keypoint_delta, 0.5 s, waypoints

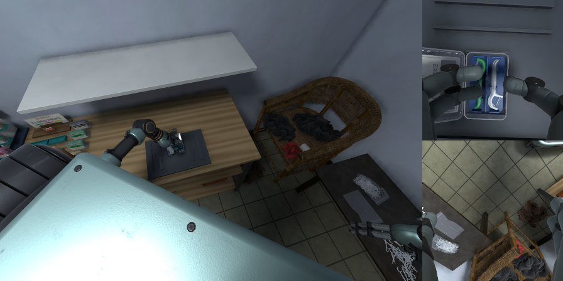R 554 625 7, 0 100 0, -91 0 41, 126, tips 0 -75 146, 12 74 147, -12 74 147. L -185 759 435, 41 90 12, 27 1 -96, 21, tips 0 20 130, 12 -18 131, -12 -18 130. Base. Head 24 58. Camera 819, 0 85 53, 100 0 0

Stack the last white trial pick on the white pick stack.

R500500500 L522471546417531461392510547t500522511i500477512m500477512 B500500500
